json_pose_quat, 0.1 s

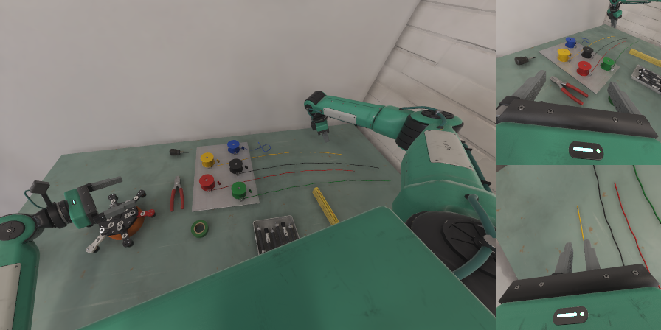R 590 -609 93, -27 -44 -86, -86 52 0, 20. L 511 248 189, 39 -87 -30, -91 -41 1, 110. Base. Head -20 50. Camera 127 -27 642, 60 -22 -77, -34 -94 0
{"right": {"position": [0.590, -0.609, 0.093], "rotation": [0.233, 0.473, -0.839, 0.130], "gripper": 0.020}, "left": {"position": [0.511, 0.248, 0.189], "rotation": [0.325, 0.679, -0.435, 0.494], "gripper": 0.110}, "base": [0.000, 0.000, 0.000], "head": [-0.345, 0.874]}

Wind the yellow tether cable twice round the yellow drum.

{"right": {"position": [0.584, -0.615, 0.089], "rotation": [0.220, 0.477, -0.842, 0.122]}, "head": [-0.343, 0.875]}
